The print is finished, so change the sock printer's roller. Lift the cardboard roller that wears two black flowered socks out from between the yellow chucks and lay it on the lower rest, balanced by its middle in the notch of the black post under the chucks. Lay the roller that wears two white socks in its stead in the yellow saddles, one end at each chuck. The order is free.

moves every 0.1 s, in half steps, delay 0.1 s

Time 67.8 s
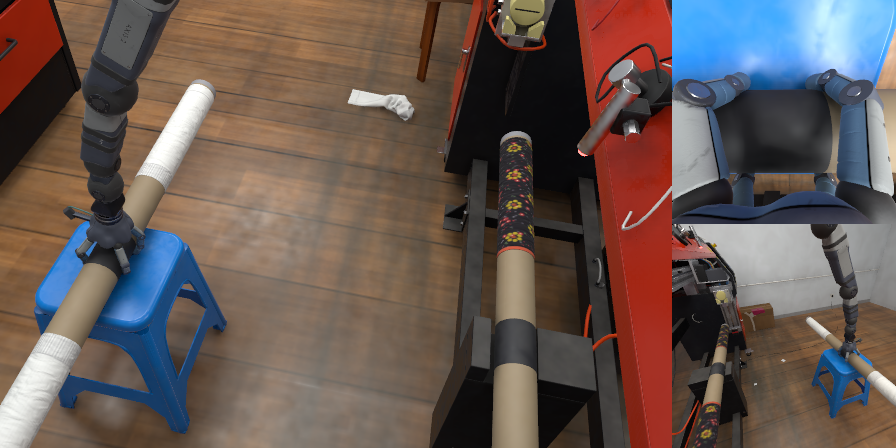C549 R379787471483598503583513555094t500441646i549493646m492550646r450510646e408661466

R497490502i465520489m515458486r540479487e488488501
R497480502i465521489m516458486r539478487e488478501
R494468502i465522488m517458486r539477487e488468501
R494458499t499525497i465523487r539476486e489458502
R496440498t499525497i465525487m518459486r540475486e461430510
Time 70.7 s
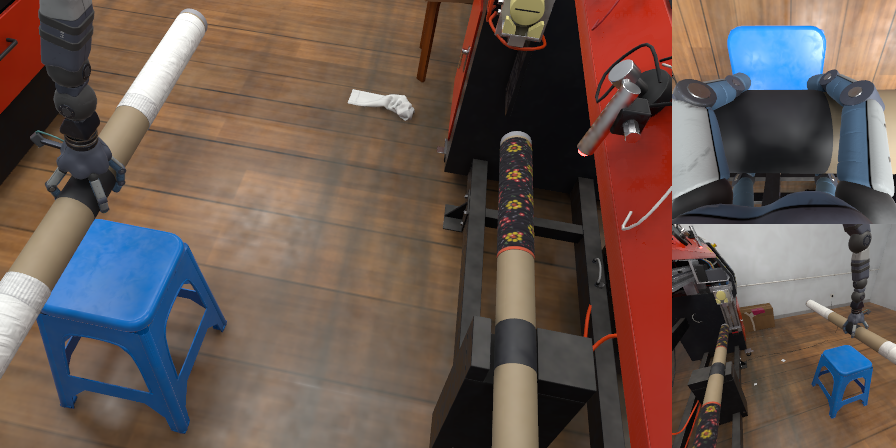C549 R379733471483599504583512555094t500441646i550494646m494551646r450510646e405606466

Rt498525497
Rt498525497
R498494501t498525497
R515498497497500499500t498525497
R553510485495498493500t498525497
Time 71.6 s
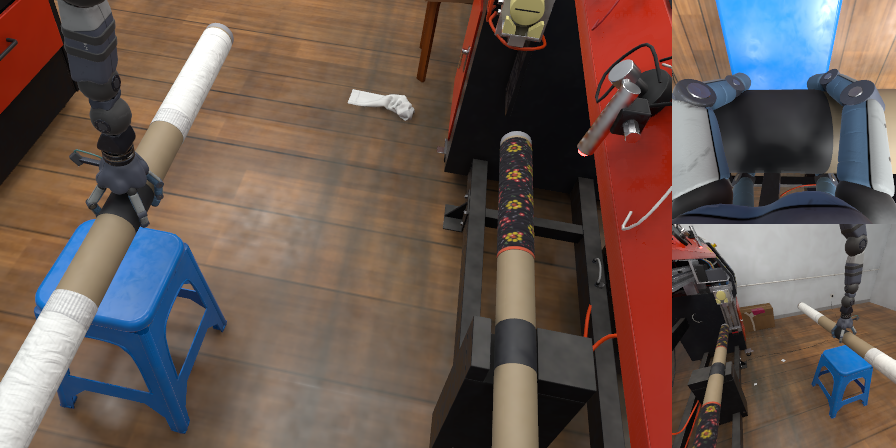C549 R413740463498600499583502555094t500441646i550494646m494551646r451510646e413610464

R801490426487500460500t498525497
R826458426487500456500t498525497
R833418426486500451500t498525497
R823380433486500451500t498525497
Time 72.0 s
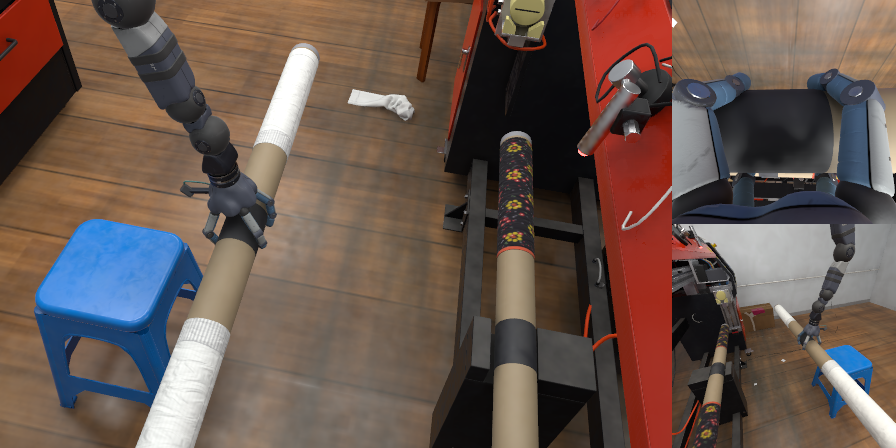C549 R481734447528595491581482556094t500441646i550494646m495551646r451510646e428617460

R803348442489500452500t498525498
R773326452490502454500t498525497
R733314461491502455500t498525497
R689318474494502460500t498525497
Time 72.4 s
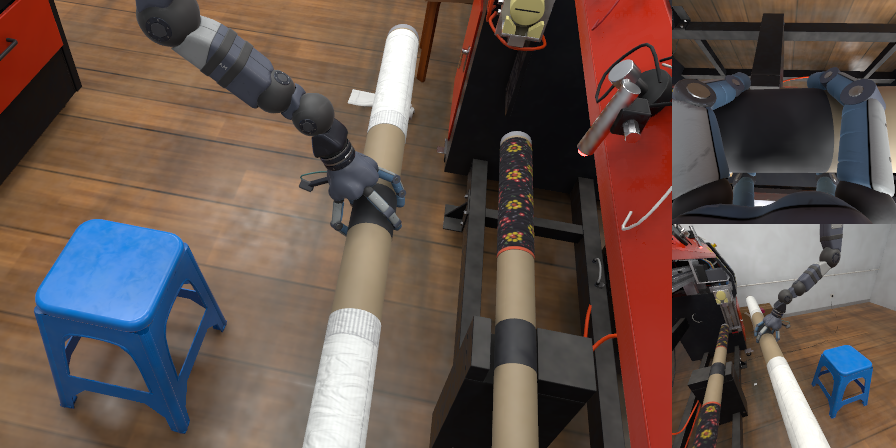C549 R539700436557581485572460557094t500441646i551493646m496551647r452511646e445620457

R644336481494500467500t498525497
R606364488496500473500t498525498m526460484
R569402494496500481500t498526497
R535444498496500488500t498526497m526459483
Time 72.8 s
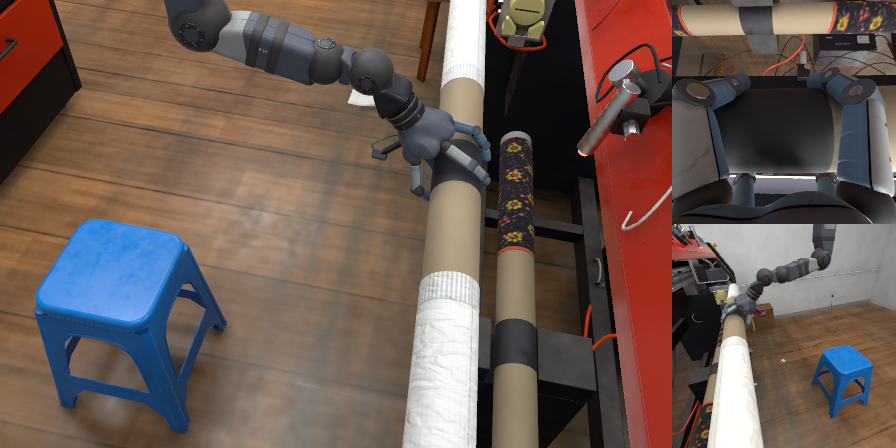C549 R564672433571569483563449558094t500441646i551492646m497551646r452511646e454620455

R512474499t498526498i461530486m525460484
Rt498526498
R502492499t498526498
Rt498526497
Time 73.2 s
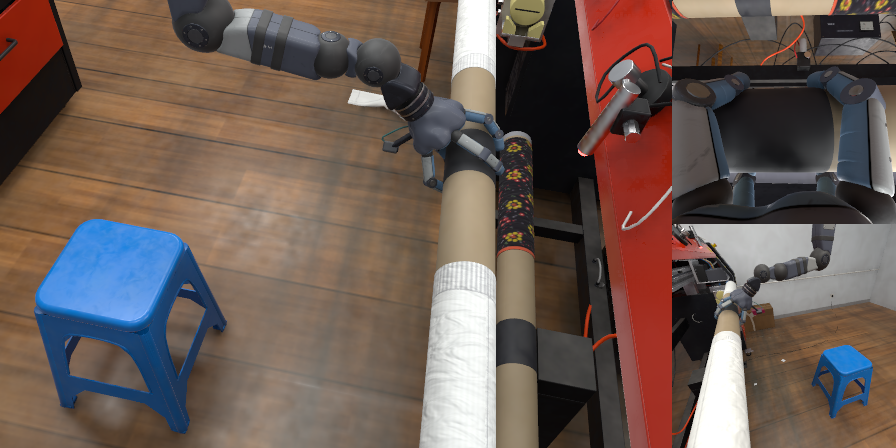C549 R565670433573567483562447558094t500440646i551492646m497551646r452511646e454620455

Rt498526497
R503486498t498526497m525460484
R511480498t498526498
R521472495t498526498
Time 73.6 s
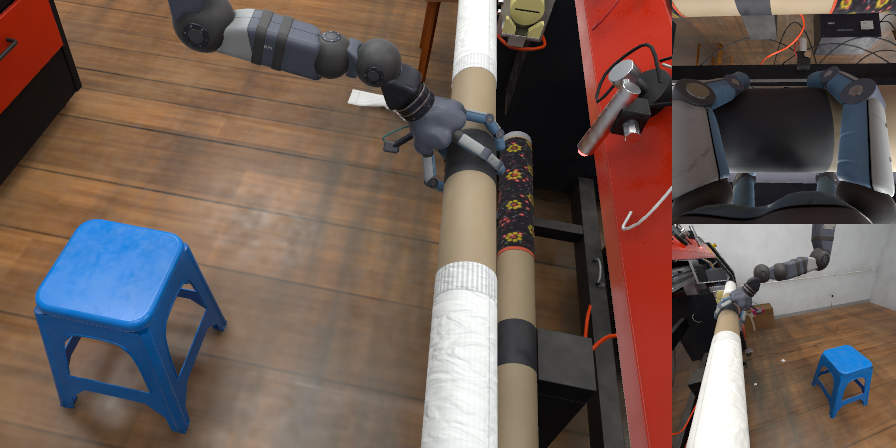C549 R566669433573566483562447558094t500440646i551492646m497550646r453511646e455620455

R530464494501502502500t498526497
R539454490t498526497
R548450489501502502500t498526497m524459483
R557454487t498526498m524460484
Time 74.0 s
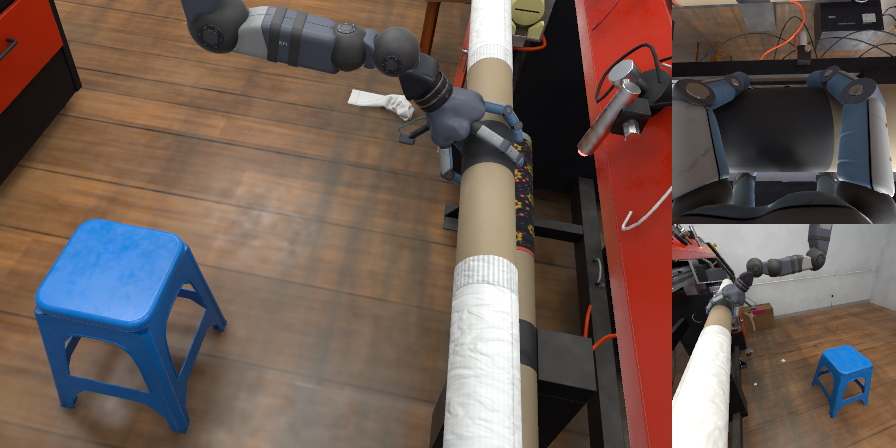C549 R574662432572567483563446556094t500440646i552491646m498550646r453511646e463619454

R561462487499502503500t498526497
R563474486t498526498m525461485
R561484487499500503500t500527497i461509489m502461488r536489488
R553490488
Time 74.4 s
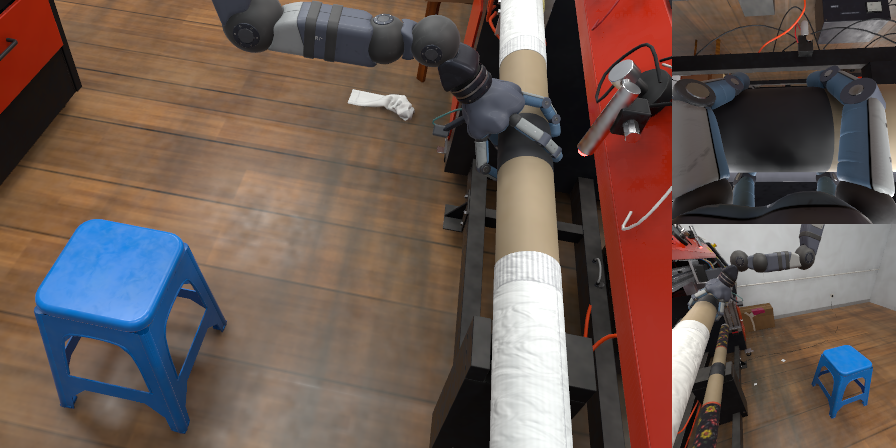C549 R587658429572568483564447556094t500440646i551491646m497550646r453511646e477616452

R542490490499500503500
R527490493
R515492497m507465488
R506492498
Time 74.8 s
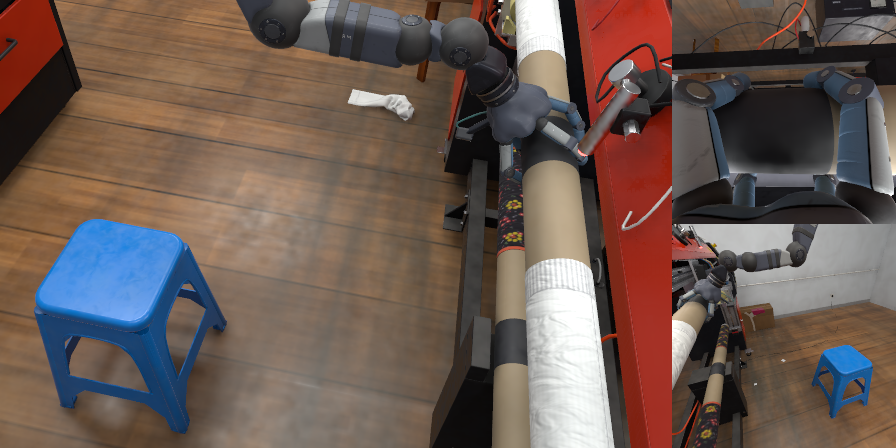C549 R593658427571568483564447555088t500441646i548489645m493545646r454513646e483614450

Ri465512491m508467489r536486488
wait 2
Ri466513491m509468489r535484488
hold
R500494500
R501498497
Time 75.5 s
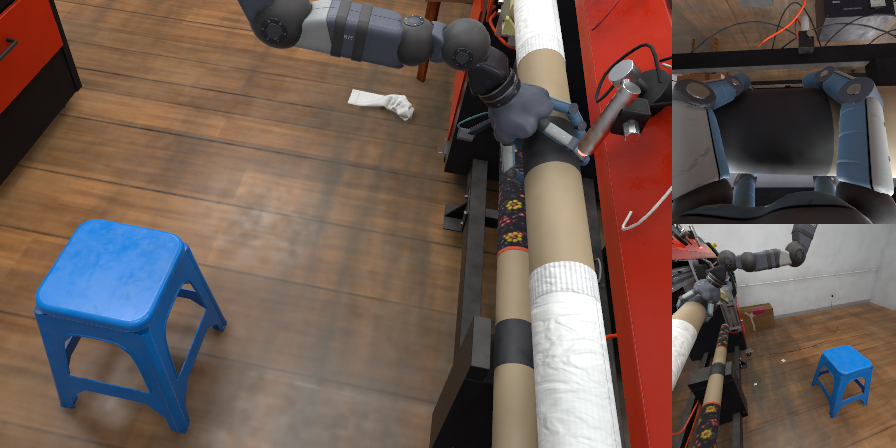C549 R594658427571568483564447555088t500441646i548489645m494545646r454513645e483614450

R501506494497502502500i466514491r535483488
R503514493
R502520496498502501500
R501524494498504501500m510468489r535482488
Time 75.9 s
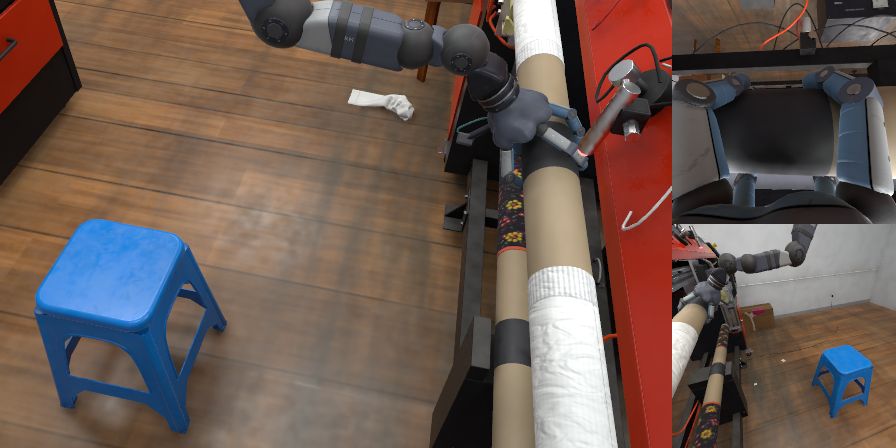C549 R594662426571568482565447555088t500441646i548489645m494545646r454513645e484613450

R501524497497504502500
R502524499497504502500i466515491r535481488
R502526499
R500528500497502502500
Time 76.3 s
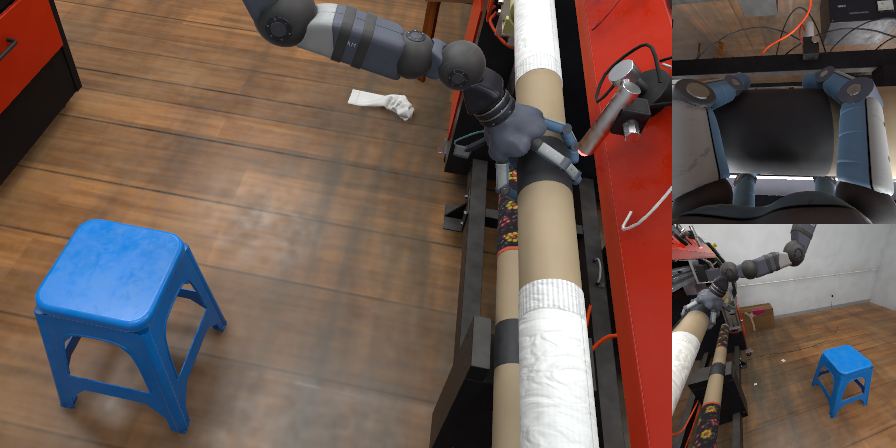C549 R594669426570568480566448554088t500441646i548489645m494545646r454512645e486613450

R500528500m511468489r535480488
R501528502499502503500
R502528499
R503526501499500503500i465511491m506467489r535488489
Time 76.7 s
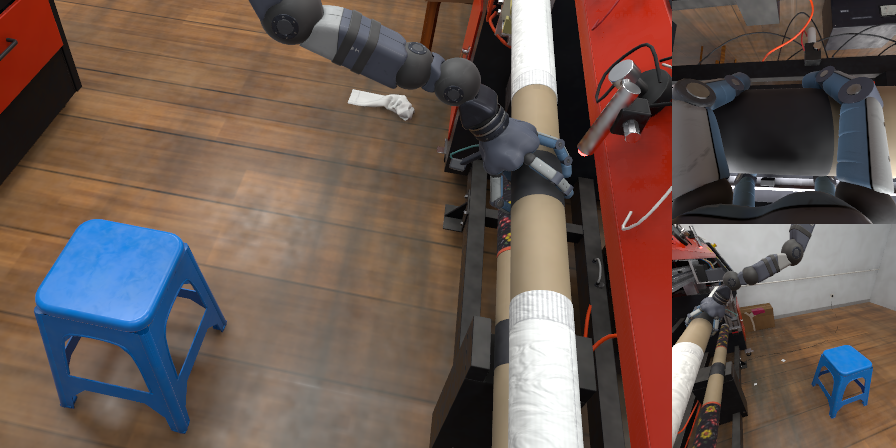C549 R594677426569569479567449553088t500441646i548489645m494545646r454512645e489611450

R502522499
R502514499
R502512499
R502514499
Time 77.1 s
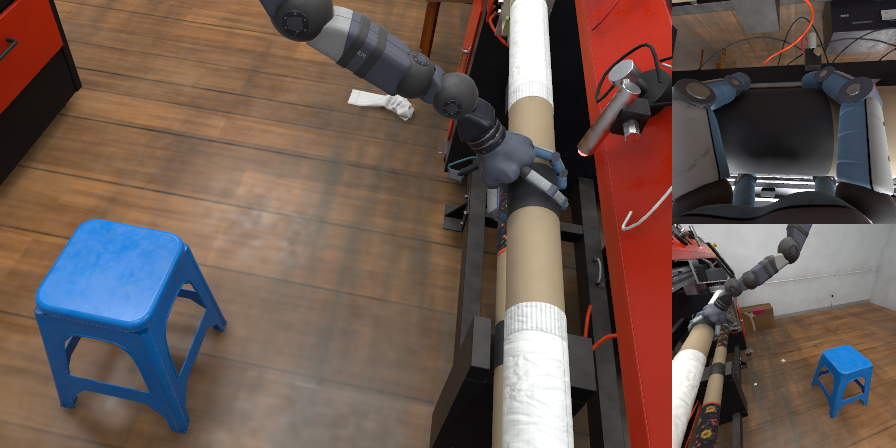C549 R593683426569569479567449553088t500441646i548488645m493545646r454513645e492610450

R504510499
R503504501
hold
hold
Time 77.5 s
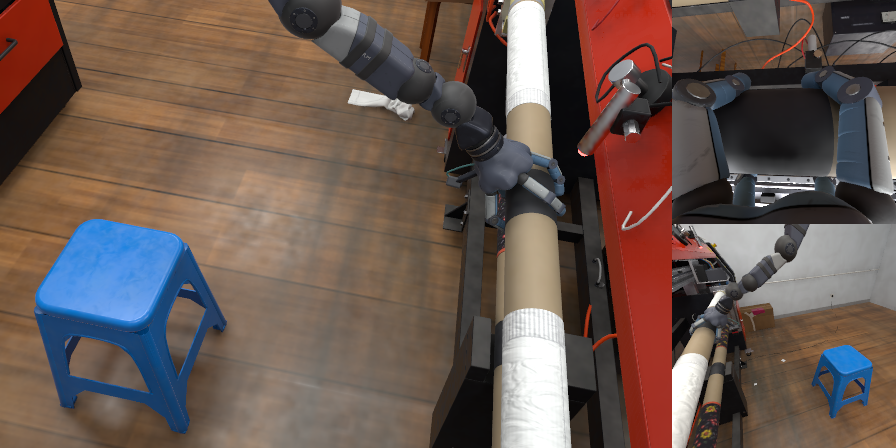C549 R594686426569569479567449553087t500442646i547488645m493545646r454513645e494609449

R500504500t500523499i468507491m504470490r534491489
Rt500510500i486503498m503486497r515496497
Rt500499500i501500500m501500500r500499500
Rr499499500
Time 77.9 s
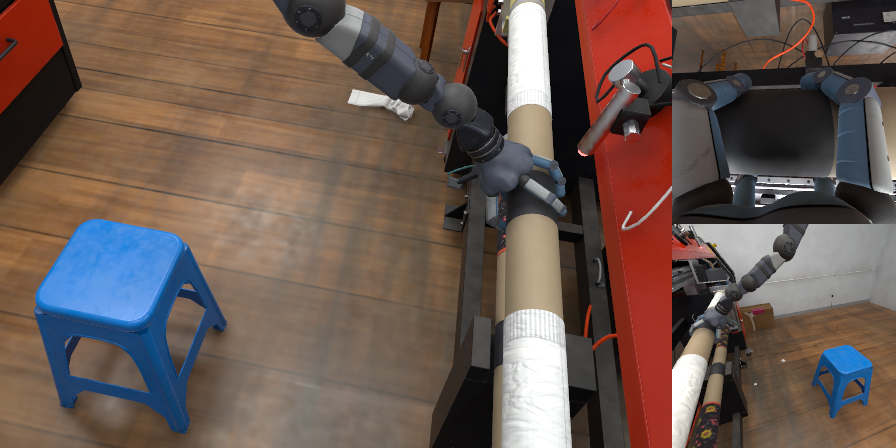C549 R594686426569569479568449553088t500441646i546487645m492545646r454515645e495608449

Rt500499500i501501500m501500500
Ri500502500m501500500r500499500
Rt500499500i501502500m501501500r499498500
R498500501t500496500i507504501m503506500r494496501
Rt500492500i515505501m504515500r486493501
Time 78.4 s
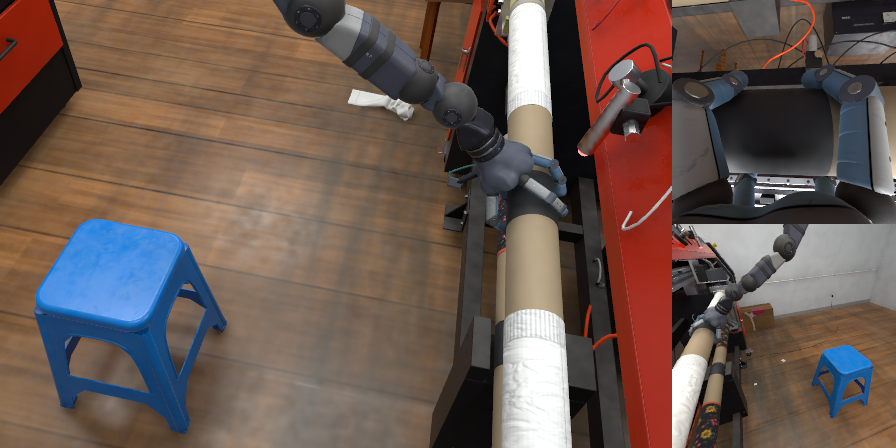C549 R594686426569569479568449553095t500437646i550487645m492548646r451515645e495608449

R498500501500500500500t500488500i521510501m505523499r478487500
Rt500485500i520512500m505519500r481489500
Ri512507500m504513500r487493500
Rt500492500i508503500m502509500r491498500
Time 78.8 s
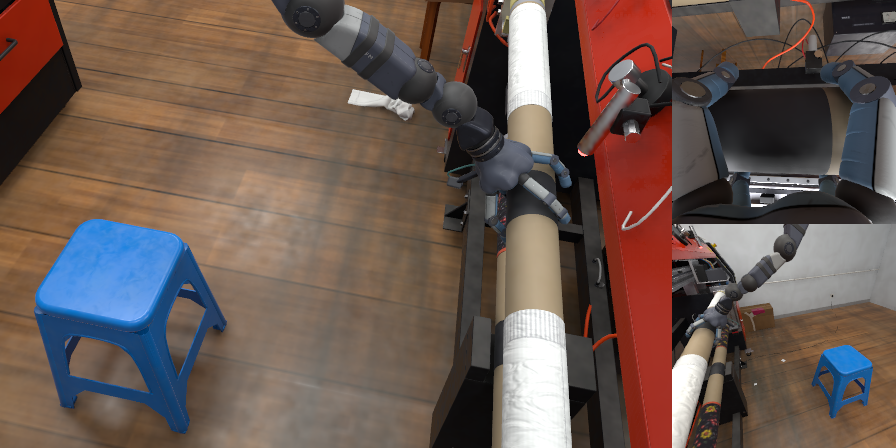C549 R594686426569569479568449553132t500422646i572499646m498570647r430501646e494608450

Rt500496501i507500500m501509500r491499500
Rt500496501i509500500m500511500r490500500
Rt500497500i508500500m500510500r491500500
hold
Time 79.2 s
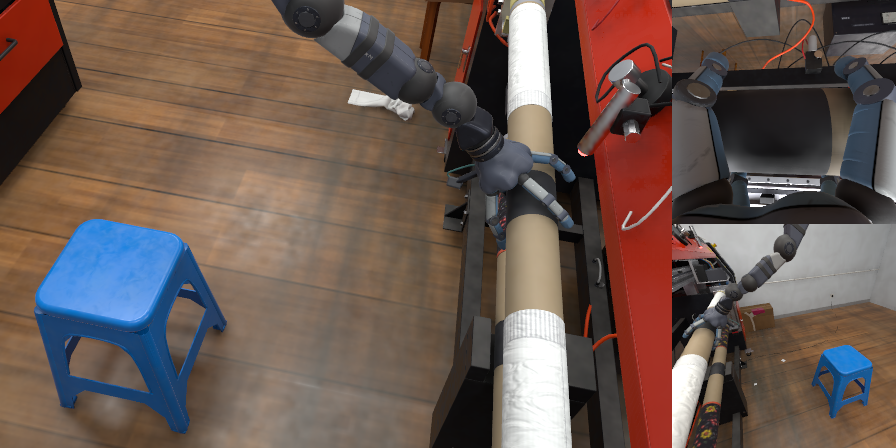C549 R594686426569569479568449553150t500415647i582500646m500582647r418500646e494608450

hold
hold
R496496501
R489490502
R477480506
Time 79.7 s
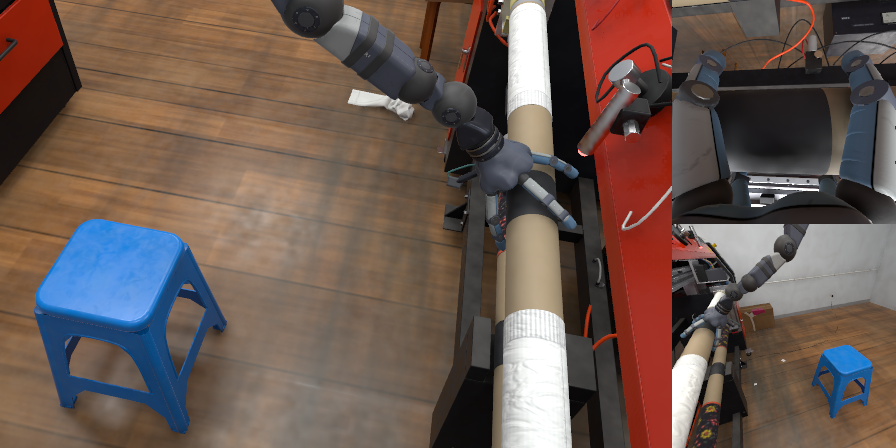C549 R593686426569569479568449553150t500413646i586500646m500586647r414500647e492610450

R466468511
R451456514
R441444516
R432442521
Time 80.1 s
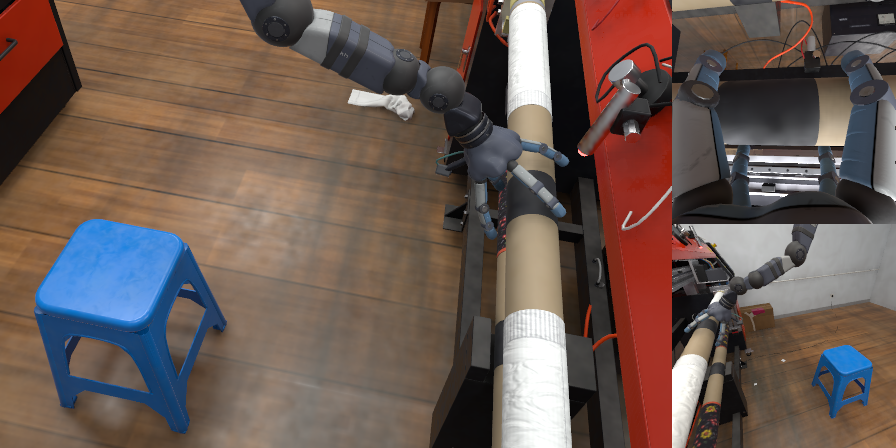C549 R585678428569570479568449553150t500414646i586500646m500586647r414500647e476616453

R427446521
R430454519
R443462515
R462472512
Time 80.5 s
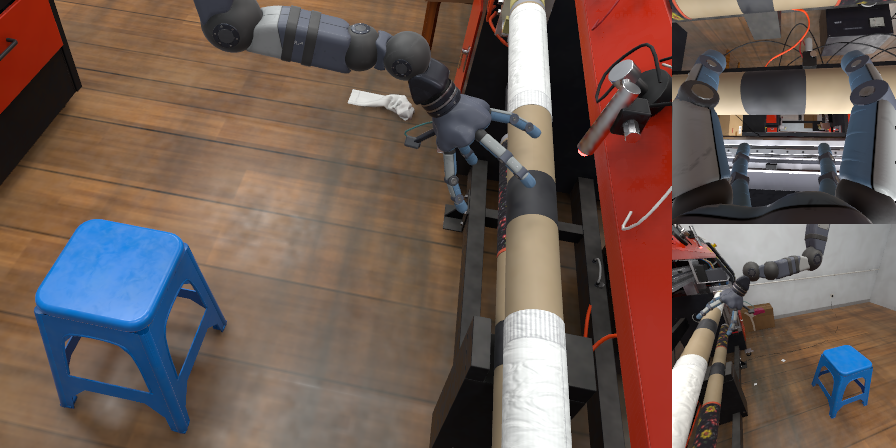C549 R570667433569569479568449553150t500414646i586500646m500586647r414500647e460620455

R477484506
R489492502
R496498501
hold
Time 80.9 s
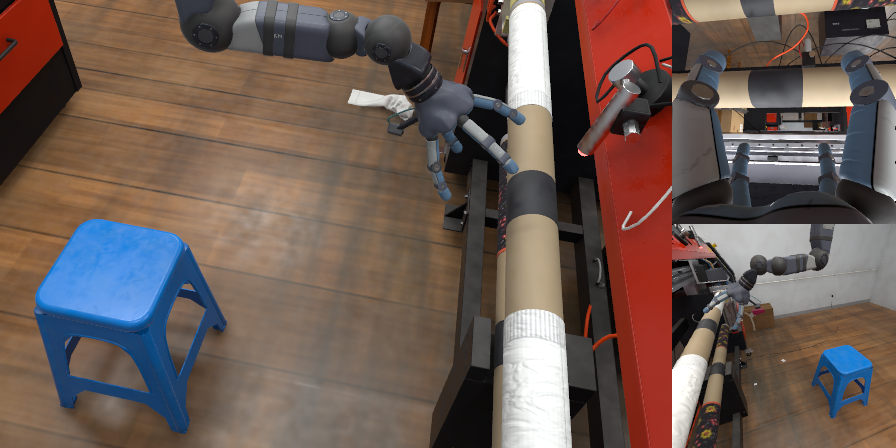C549 R566664434569569479568449553150t500414646i586500646m500586647r414500647e456620456

R500500500
hold
hold
hold
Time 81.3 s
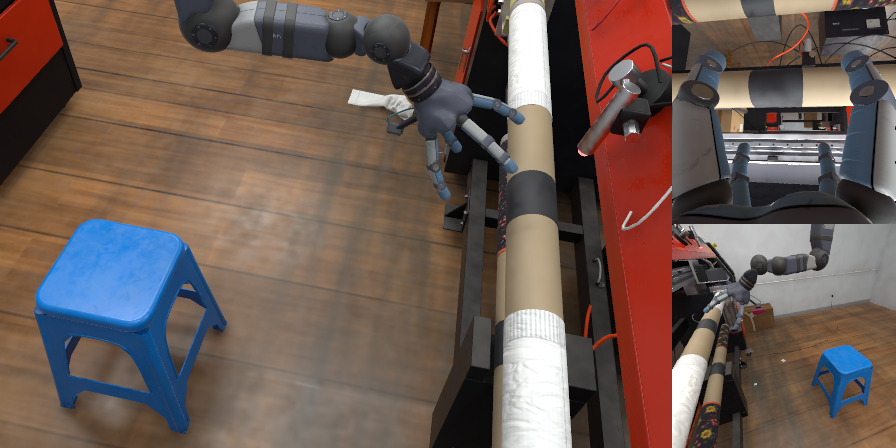C549 R566664434569569479568449553150t500414646i586500646m500586647r414500647e456620456

hold
hold
hold
hold
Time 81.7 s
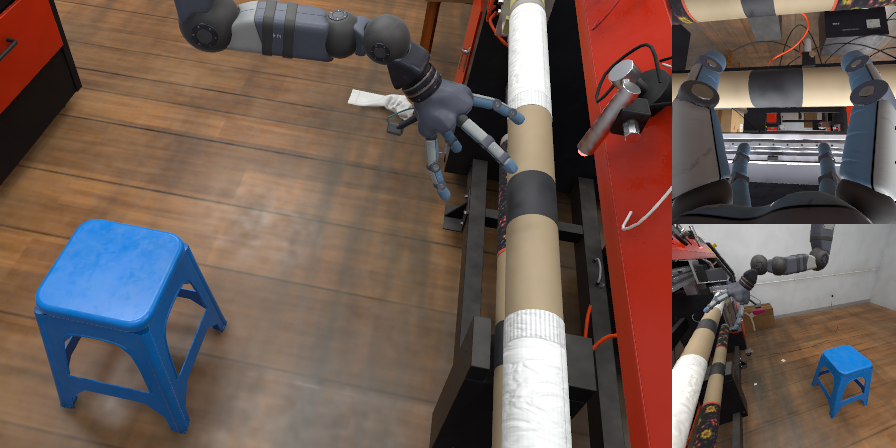C549 R566664434569569479568449553150t500414646i586500646m500586647r414500647e456620456

done
